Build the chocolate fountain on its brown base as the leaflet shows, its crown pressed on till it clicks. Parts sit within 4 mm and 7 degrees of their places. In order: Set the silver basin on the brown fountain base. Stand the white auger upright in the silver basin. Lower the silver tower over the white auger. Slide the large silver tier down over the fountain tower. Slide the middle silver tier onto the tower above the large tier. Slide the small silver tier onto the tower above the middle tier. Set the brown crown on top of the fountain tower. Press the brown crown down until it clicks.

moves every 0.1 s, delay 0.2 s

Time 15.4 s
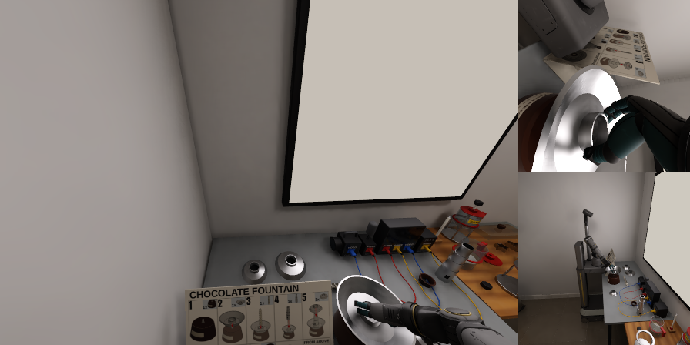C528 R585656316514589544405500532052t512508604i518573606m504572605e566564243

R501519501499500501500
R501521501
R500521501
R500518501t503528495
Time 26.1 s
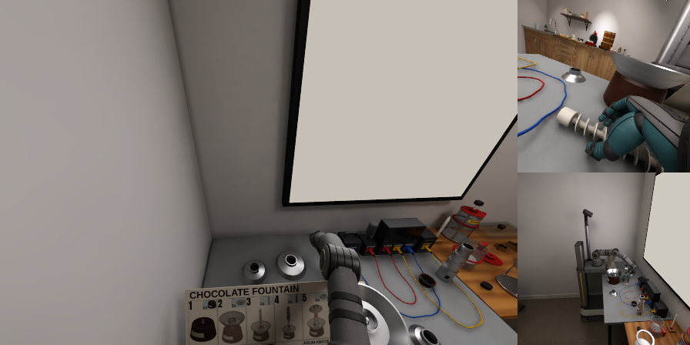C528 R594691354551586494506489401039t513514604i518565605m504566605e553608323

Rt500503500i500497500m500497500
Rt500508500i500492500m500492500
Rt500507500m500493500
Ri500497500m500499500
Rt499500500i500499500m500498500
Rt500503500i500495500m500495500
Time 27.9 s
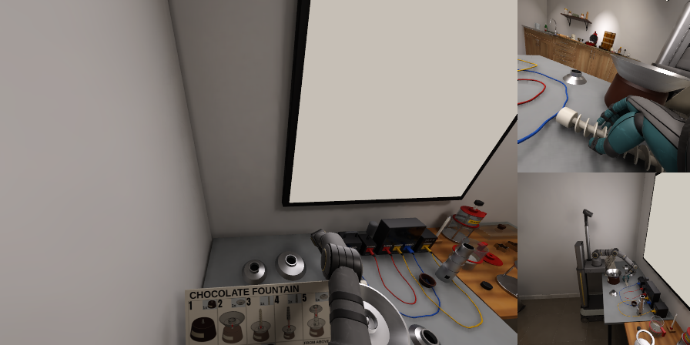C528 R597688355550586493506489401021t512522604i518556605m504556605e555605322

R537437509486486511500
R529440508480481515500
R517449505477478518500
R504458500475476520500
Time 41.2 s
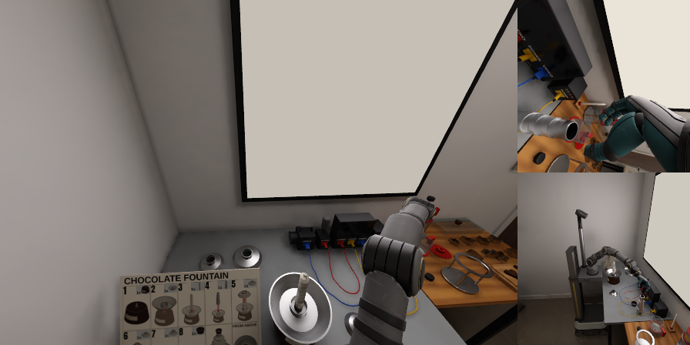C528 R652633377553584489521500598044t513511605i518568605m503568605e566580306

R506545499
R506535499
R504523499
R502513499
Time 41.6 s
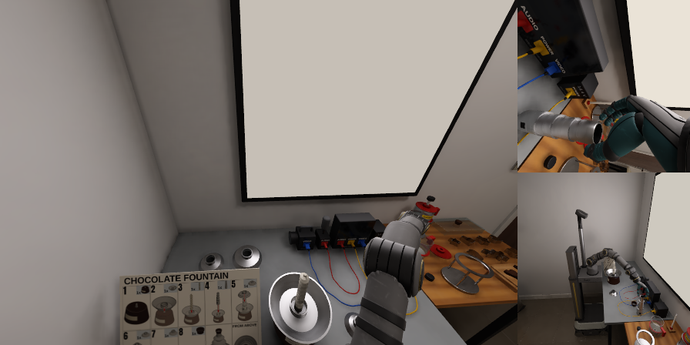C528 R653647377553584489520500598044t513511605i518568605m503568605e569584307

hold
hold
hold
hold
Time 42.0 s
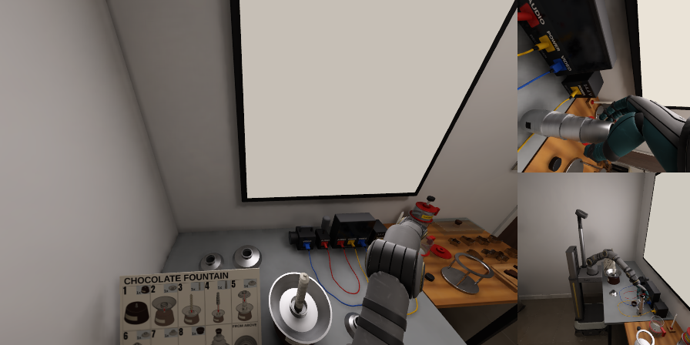C528 R654651377553584489520500598044t513511605i518568605m503568605e570585307

hold
hold
R500499501
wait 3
Rt500502500i500498500m500498500
Rt500508500i500493500m500492500
Rt500505500i500494500m500494500
Rt500506499m500498499
Rt500502500i500497500m500497500
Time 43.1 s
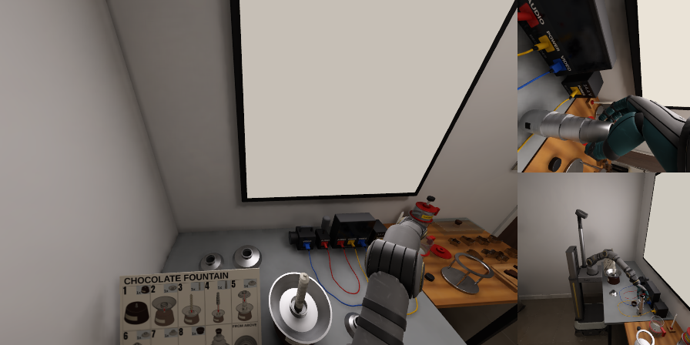C528 R654651377553584489520500598034t513516605i518563606m503562605e570586307

Ri500495500m500495500
Rt500505499i500496499m500498500
Rt501512497i499493498m500498499
Rt501518496i499491498m500497499
R499498500t501516496m500496498
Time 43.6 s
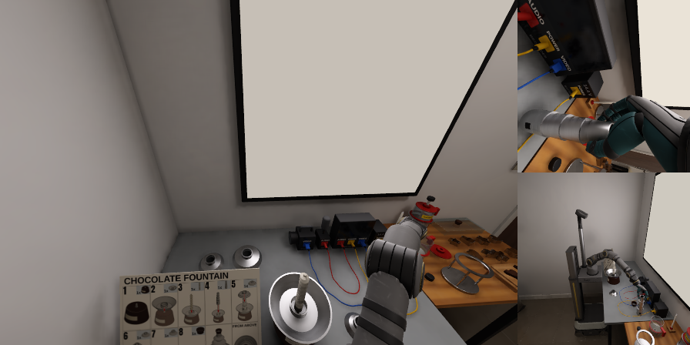C528 R654651377553584489520500598031t513516605i518560606m503560605e570586307

R499495500t501516496i500489497m500494498
R499486500i500488497
R498475499
R494459498
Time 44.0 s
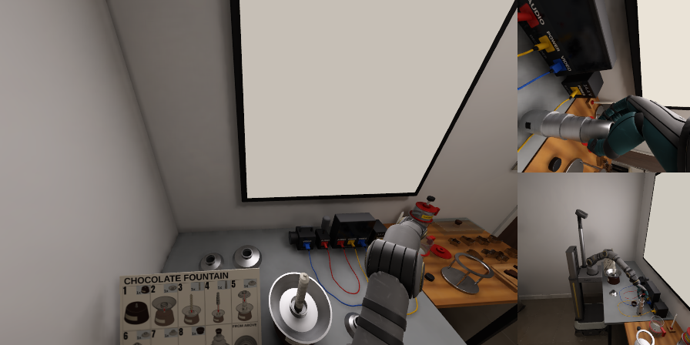C528 R654651377553584489520500598028t513519604i518561605m503560605e569585307

R487445495
R478432491500499500500
R468426487
R458427482
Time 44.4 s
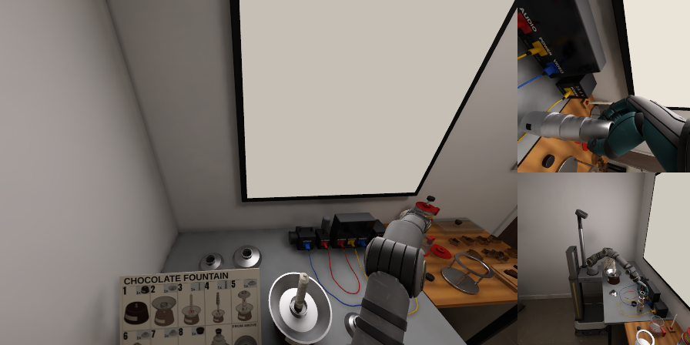C528 R652640376553584489520500598028t513519604i518561605m503560605e567581306

R449431479500499501500
R442437475
R437442473500499501500
R433447471500499500500
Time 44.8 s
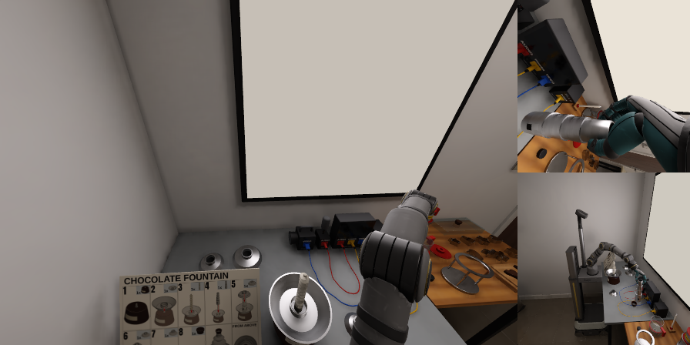C528 R638615371554584490519500598028t513519604i518561605m503560605e553565294

R431451470
R431453469499498500500
R431454468
R431455467499499501500
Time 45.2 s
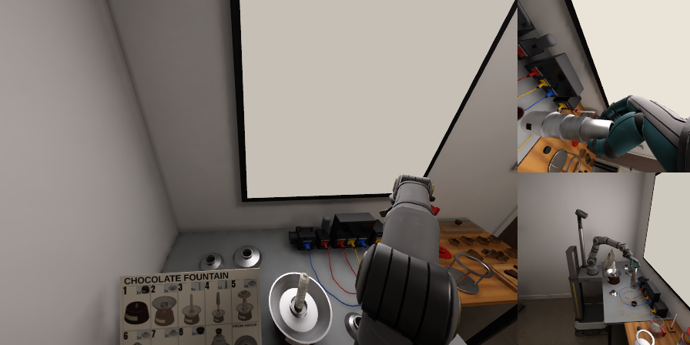C528 R617598362554584491517499598028t513519604i518561605m503560605e543556274

R430456467
R428461467
R424468468500502500500
R420476468
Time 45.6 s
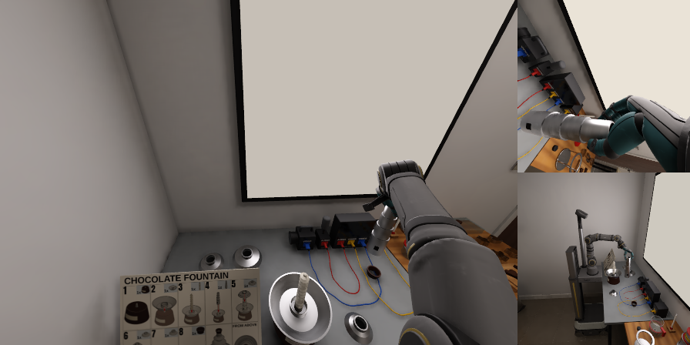C528 R598585353553584492516500599028t513519604i518561605m503560605e544555258

R418482469499503500500
R416487469499503500500
R416489470499503500500e500504487
R419492472499503500500
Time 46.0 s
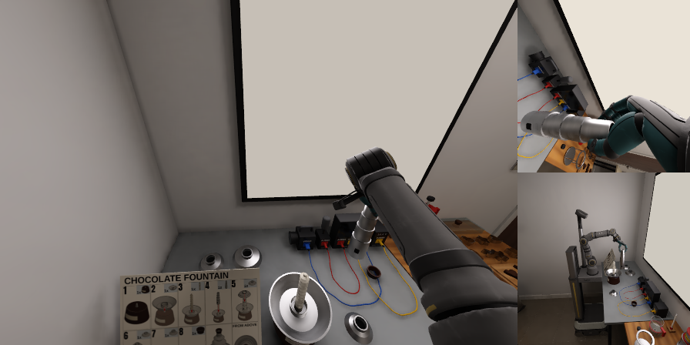C528 R570576341553584491518499598028t513519604i518561605m503560605e544558244

R424494474500503500500
R436497478
R449499483499502500500
R466501489
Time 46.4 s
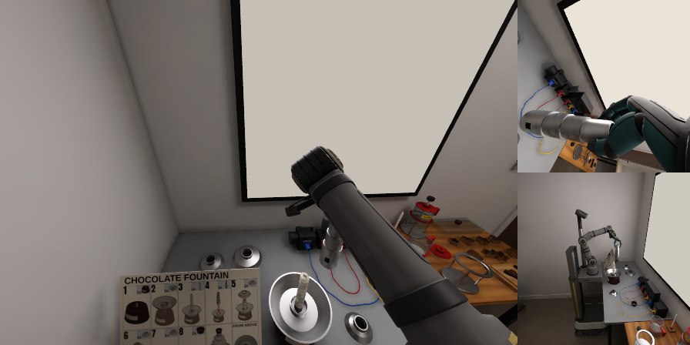C528 R545573332553584489521499598028t513519604i518561605m503560605e544558242

R480502494
hold
R496501500
hold
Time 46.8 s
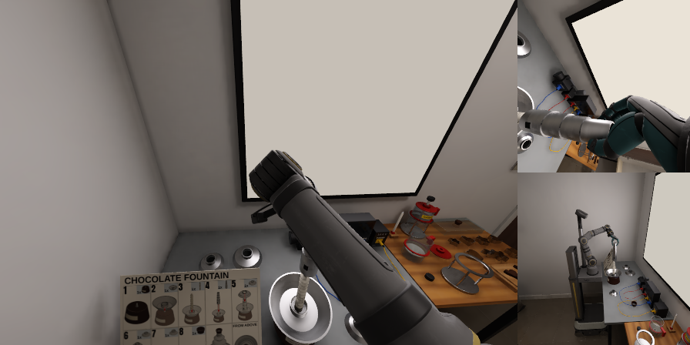C528 R534574328553584488522500597028t513519604i518561605m503560605e543558243

hold
hold
hold
hold
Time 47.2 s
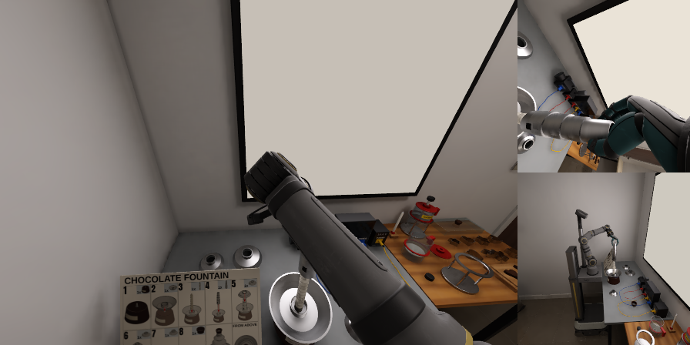C528 R533574328553584488522500597028t513519604i518561605m503560605e543558243

hold
R502500502
hold
hold
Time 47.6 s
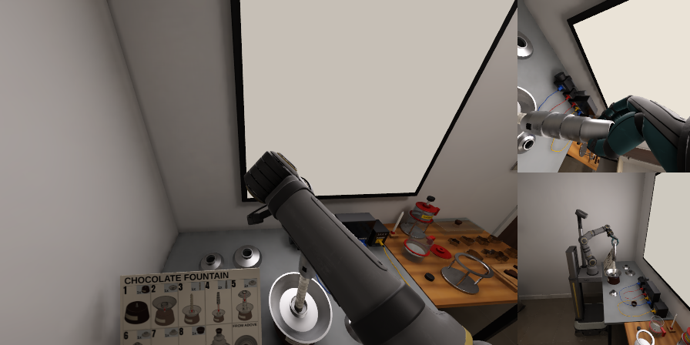C528 R534574328553584488522500597028t513519604i518561605m503560605e543558243

hold
hold
R501501501
R501502501500500501500
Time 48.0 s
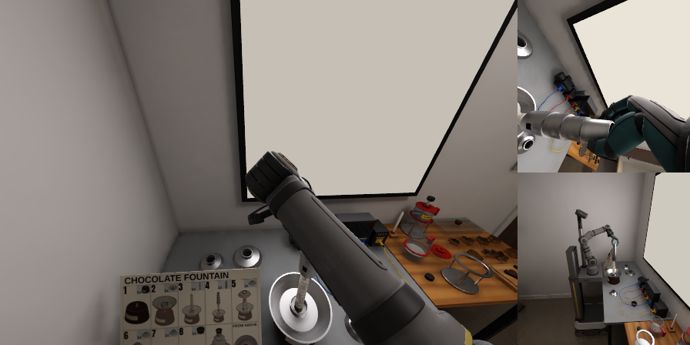C528 R534574328553584488522500597028t513519604i518561605m503560605e543558243

R503507500501500503500
R505512500501500504500
R505517500
R504521500
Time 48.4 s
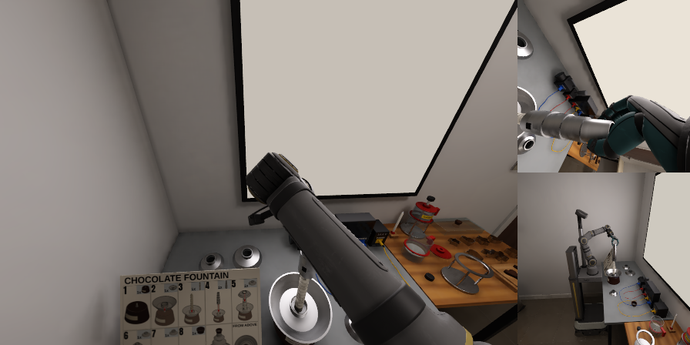C528 R534576328552585488522500597028t513519604i518561605m503560605e543558242

R502526501
R501530501
R500536501
R500541501
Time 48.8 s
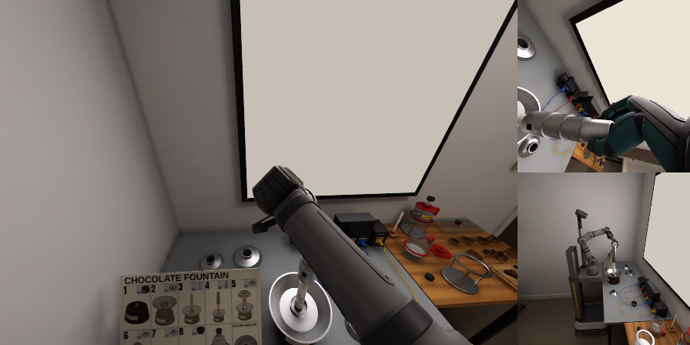C528 R535583328550586488522500597028t513519604i518561605m503560605e544559239

R500545501
R501547501
R501548501
R501548501
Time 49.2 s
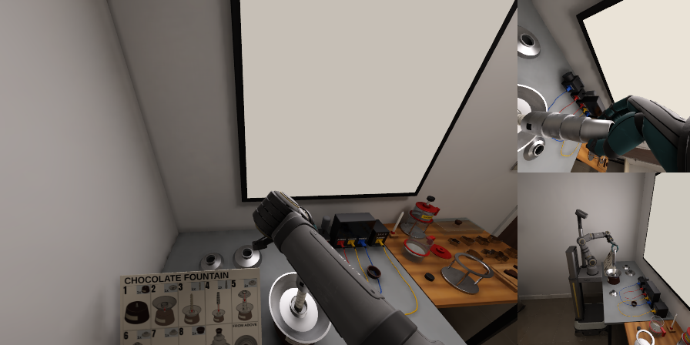C528 R535596328550586488522500597028t513519604i518561605m503560605e544560238

R501548501
R500547500
R500543500
R500538500t500515496m501495499
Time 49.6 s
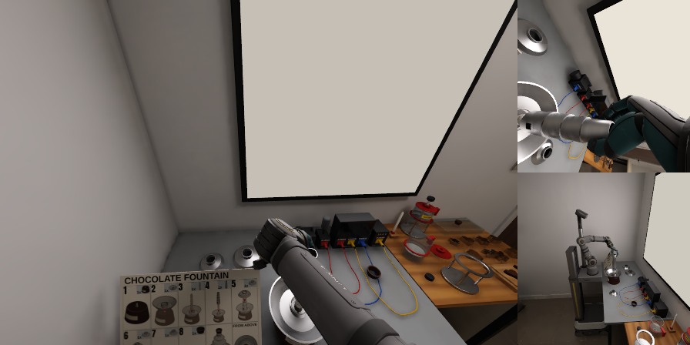C528 R535612328550586488522500597028t513519604i518561605m503560605e543559238

R501530501
R501523501
R501514501
R500508501
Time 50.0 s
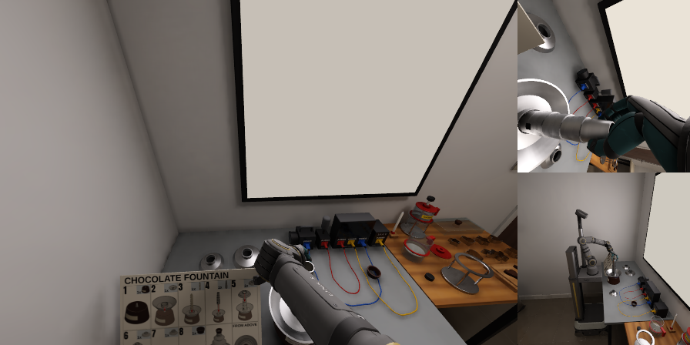C528 R535623328550586488522500597028t513519604i518560605m504560605e542559240

hold
hold
R501500501
hold
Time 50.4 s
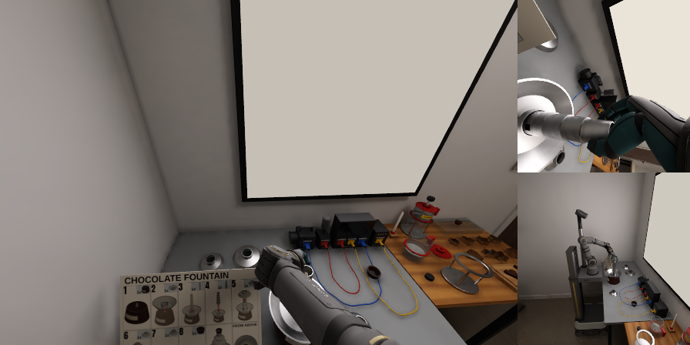C528 R535627328550586488522500597028t513519604i518560605m504560605e542558241

hold
Rt500508498i499494499m500497499
Rt501500500i500500501m500499500
Rt500499500i500501500m500501500
Rt500499500i500502500m500502500
Rt500499500i500502500m500503500
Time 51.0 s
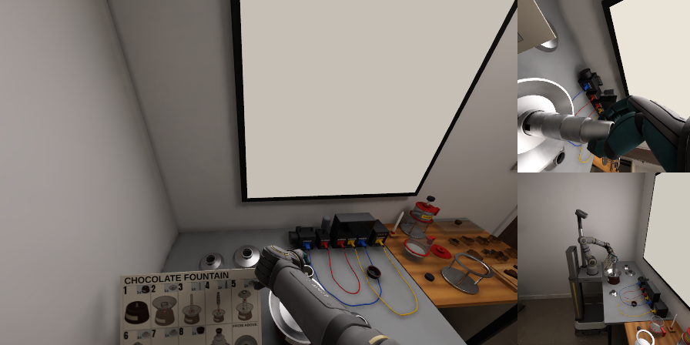C528 R535627328550586488522500597030t513518604i518561605m504560605e542558241

Rt500498500i500503500m500503500
Rt500494500i500506500m500507500
hold
Rt500496500
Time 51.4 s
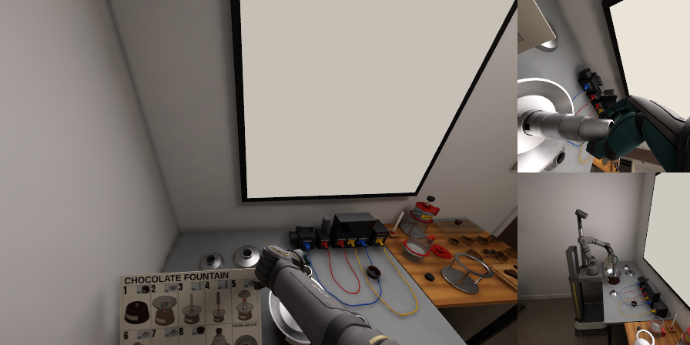C528 R535627328550586488522500597035t513516604i518563606m504563605e542558241

hold
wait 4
R500499501t500495500i500505500m500505500
R497496501t500491500i500509500m500509500
R490491503499498500500
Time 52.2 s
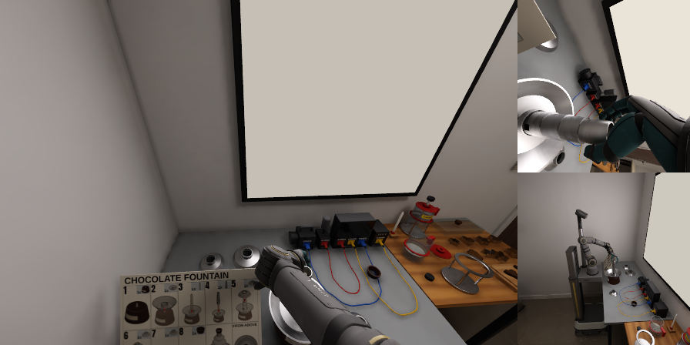C528 R535627328550586488522500597046t513510604i518569606m504569605e542558241

R481486507499495500500
R467487515498487499500
R455492524498479497500
R446503536497470496500t500499500
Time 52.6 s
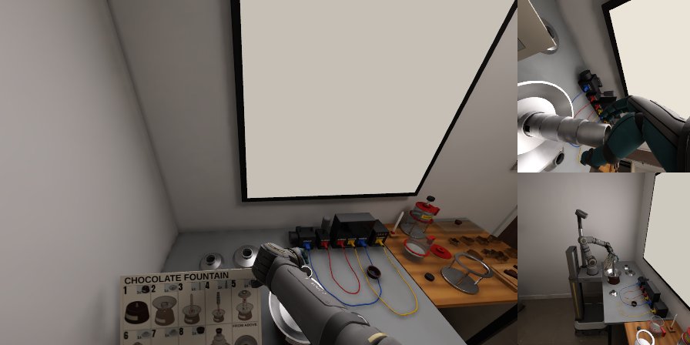C528 R531624329551586489520501598062t512502604i518577606m504577605e541558243

R443513546497464496500
R447519558497460497500
R454522568498459498500
R465522576499461499500
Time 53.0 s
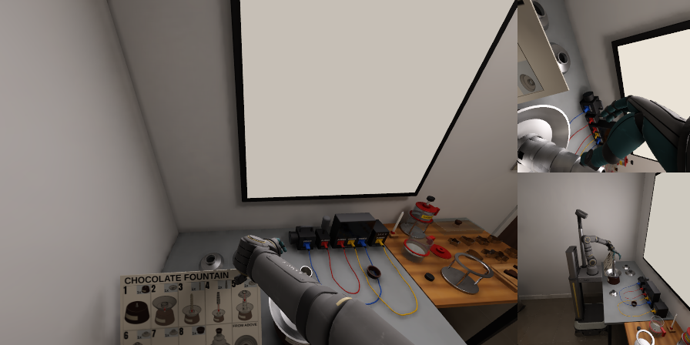C528 R515624340556583503488504599064t512501604i518577606m504578605e538555256

R473522581500462500500
R478524581501461501500
R481527577503459501500
R481533564504457501500
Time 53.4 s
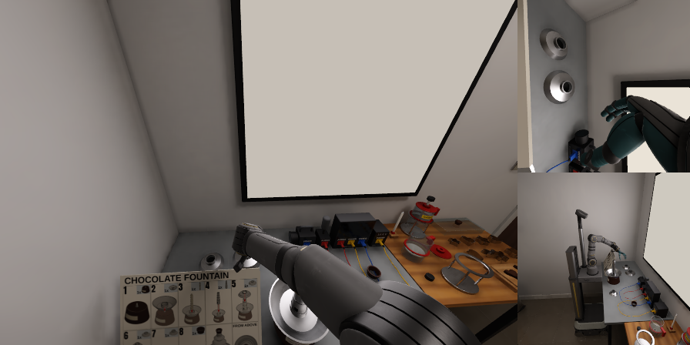C528 R502631364551583524448507585064t512501604i518577606m504578605e533557275

R480538549506456501500
R479547532507456501500
R477556519508458502500
R479564508508463502500
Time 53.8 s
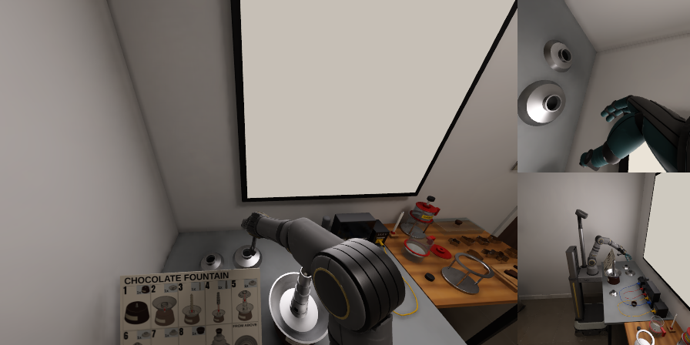C528 R495642384534582547415505553064t512501604i518577606m504578605e535563293

R482568501506471502500e502534543
R489562498504481501500
R494551497502489501500
R498533499
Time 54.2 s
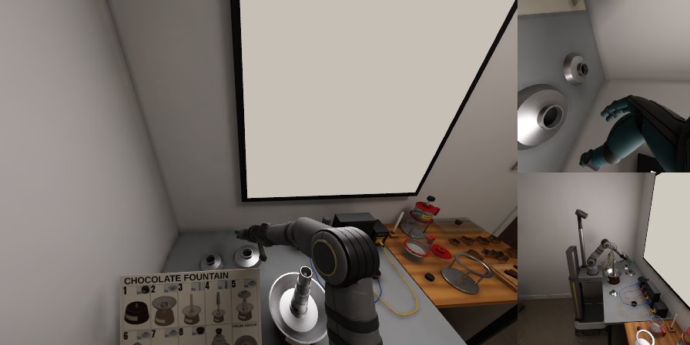C528 R488659388513578561402501520064t512501604i518577606m504578605e538571304

R500520499501498500500
hold
hold
hold
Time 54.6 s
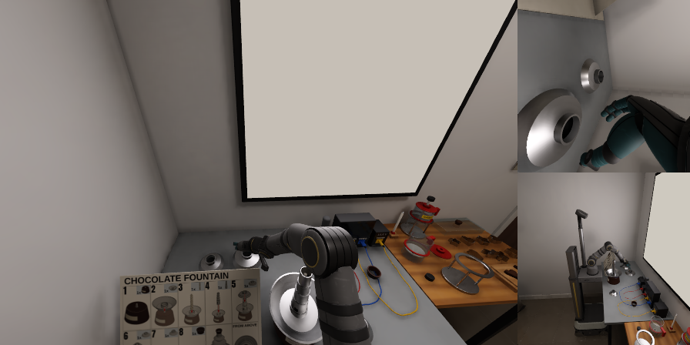C528 R486673388507577564401500510064t512501604i518577606m504578605e535578311

hold
hold
hold
R500499500
R500499499
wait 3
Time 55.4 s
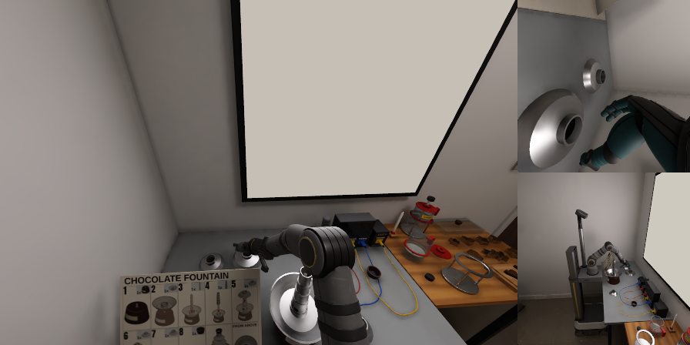C528 R486674387507577564401501510064t512501604i518577606m504578605e535578311

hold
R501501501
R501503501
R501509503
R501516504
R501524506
